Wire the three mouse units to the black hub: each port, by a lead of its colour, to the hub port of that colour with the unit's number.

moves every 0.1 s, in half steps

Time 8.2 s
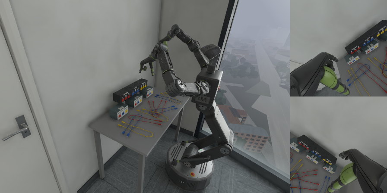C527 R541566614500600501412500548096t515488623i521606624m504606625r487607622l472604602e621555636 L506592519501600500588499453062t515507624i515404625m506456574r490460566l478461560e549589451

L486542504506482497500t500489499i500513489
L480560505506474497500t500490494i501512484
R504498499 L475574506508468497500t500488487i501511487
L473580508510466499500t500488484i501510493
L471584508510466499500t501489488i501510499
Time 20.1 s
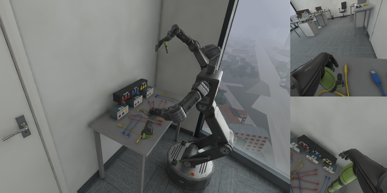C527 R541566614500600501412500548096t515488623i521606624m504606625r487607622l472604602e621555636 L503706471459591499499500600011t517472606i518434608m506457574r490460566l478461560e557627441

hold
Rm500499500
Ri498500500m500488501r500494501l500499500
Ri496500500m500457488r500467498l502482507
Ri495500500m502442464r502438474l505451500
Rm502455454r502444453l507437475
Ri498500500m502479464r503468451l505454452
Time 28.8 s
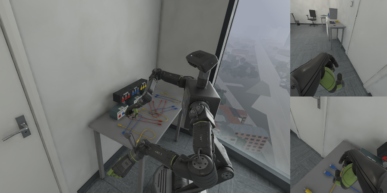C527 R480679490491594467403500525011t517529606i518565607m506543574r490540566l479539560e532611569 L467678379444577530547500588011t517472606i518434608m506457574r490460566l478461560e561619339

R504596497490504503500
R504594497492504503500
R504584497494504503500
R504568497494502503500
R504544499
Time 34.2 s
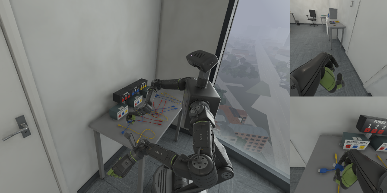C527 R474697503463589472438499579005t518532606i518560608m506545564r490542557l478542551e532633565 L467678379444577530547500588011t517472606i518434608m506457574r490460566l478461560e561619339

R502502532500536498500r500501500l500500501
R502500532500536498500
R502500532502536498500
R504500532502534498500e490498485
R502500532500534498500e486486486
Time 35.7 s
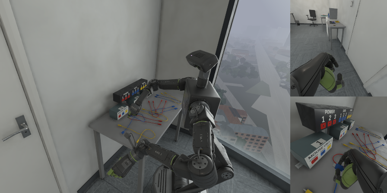C527 R473699531461591515535500594005t518532606i518560608m506545564r490543557l478541552e526629555 L467678379444577530547500588011t517472606i518434608m506457574r490460566l478461560e561619339

R489520550500530498500
R482530557500524500500
R477536556500516500500
R478538547
R484528532t500504498i501494497l501500499
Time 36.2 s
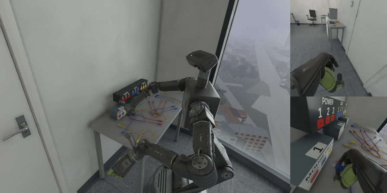C527 R467708545465591521550499587005t518532606i518560608m506545564r490543557l478541552e526634552 L467678379444577530547500588011t517472606i518434608m506457574r490460566l478461560e561619339

R491516519t500505498i501493497m500500499r500500499
Rt500504498i501494497
R501498504t500502499i501495498
R502498502
R502498502m500500501r500500501l500500501
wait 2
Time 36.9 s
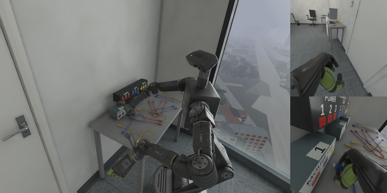C527 R466710546465591520549499587005t518532606i518560608m506545564r490542557l478541552e526635552 L467678379444577530547500588011t517472606i518434608m506457574r490460566l478461560e561619339

hold
R497498505
R491498507
R485498510
R482498513498498500500
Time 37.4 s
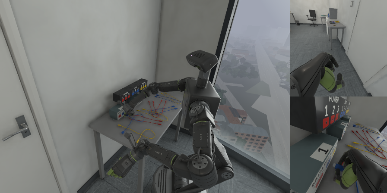C527 R463710547465591520549500587005t518532606i518560608m506545564r490542557l478541552e526635551 L467678379444577530547500588011t517472606i518434608m506457574r490460566l478461560e561619339

R482498515
R486498512500500502500
R491498509
R495498507
R497498505
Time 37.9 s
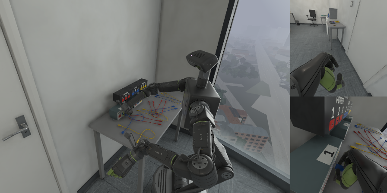C527 R460710550464591520549500587005t517532606i518560608m506545564r490542557l478541552e525635549 L467678379444577530547500588011t517472606i518434608m506457574r490460566l478461560e561619339

R497498505t501503498i501495497
R497498505t501504498i501494497r500500499
Ri501493496m500500499l500500499
Rt501505498i501492496r500501499
Rt502506497
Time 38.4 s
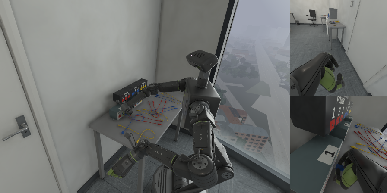C527 R459710550464591520549500587005t517533606i518560608m506545563r490543556l478541551e525635548 L467678379444577530547500588011t517472606i518434608m506457574r490460566l478461560e561619339

Rt502507497i502491495
R503496506
R503496508
R503496506
hold
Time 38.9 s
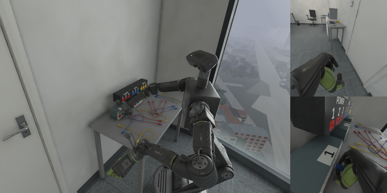C527 R459710550464591520549500587005t518532606i518560608m506545563r490543556l478541551e525635549 L467678379444577530547500588011t517472606i518434608m506457574r490460566l478461560e561619339

hold
hold
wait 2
Rt502514493i503486492m500500501
R499498506500502500500t503522487i505479486r500499501l501500501
R495498505500504500500t503524485i502477483r499500500l501500500
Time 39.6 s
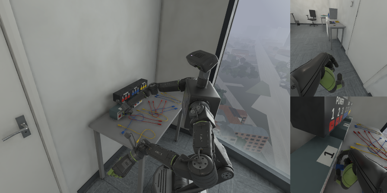C527 R459709550464591520549500587004t516533606i522560608m506545564r490543557l478541552e525635549 L467678379443577530547500588011t517472606i518434608m506457574r490460566l478461560e561619339

R491498505500506500500i498477484m500500499
R491498507t505525484i504475482
R489496512500502502500r500500499
R488496512
hold
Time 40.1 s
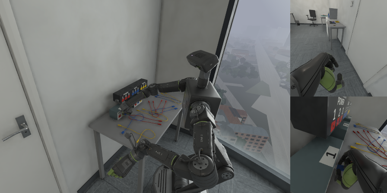C527 R458709550465591521552500586004t515533607i518560609m506545563r490543556l478541551e524636546 L467678379443577530547500588011t517472606i518434608m506457574r490460566l478461560e561619339

R491498511
hold
hold
R499496508t505523486i505477484m500500501r500500501
R505494505t504513493i503487492m500499505r500498503l500499501
R507496505t503499498i500501497m500499509r500499505l501499505
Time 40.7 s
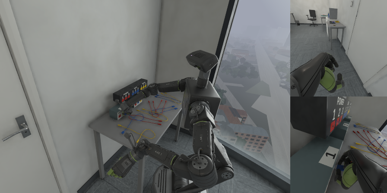C527 R459709550465591521552500586004t515533607i519560609m506544566r490542557l478541552e525636547 L467678379444577530547500588011t517472606i518434608m506457574r490460566l478461560e561619339

R505496503t502494501i498507499m500501508r500498506l501498508
R506496501t502492502i498508499m500500507r500499505
R512498496500498500500t501493502i498507500m500499505r500500502
R517502492500496500500t500498499i499502500m500500502r500500502
R521504491500496500500i500499500m500500501r500500502l500500501
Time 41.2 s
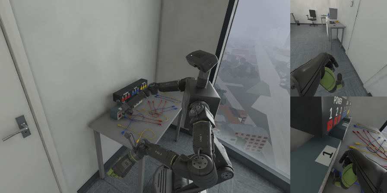C527 R461710549464591521550500587016t517525607i517568607m506544574r490541564l479539559e525635549 L467678379444577530547500588011t517472606i518434608m506457574r490460566l478461560e561619339

R521504491500496500500
R515502494500496500500t500501500i500499500r500500502
R510500497
hold
R502498502
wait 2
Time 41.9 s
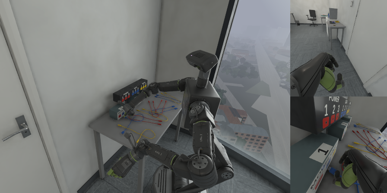C527 R464710548464591520548500588014t517527607i517567608m506544575r490541566l479539560e526635552 L467678379444577530547500588011t517472606i518434608m506457574r490460566l478461560e561619339

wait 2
R501496496500502500500
R501494490500506500500
R499492480500508500500
R499490476500510500500
R499490480498510500500
